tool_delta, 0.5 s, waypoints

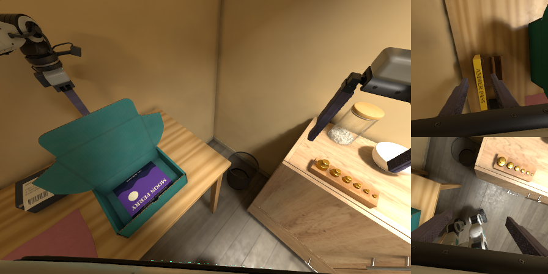R 293 235 178, 0 100 0, 84 0 -54, 128. L -464 357 444, 0 100 -1, 70 0 -71, 53. Base. Head 3 49. Camera 569, 0 75 66, 100 0 0

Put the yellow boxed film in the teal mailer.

R500499500 L503497576 B500500500
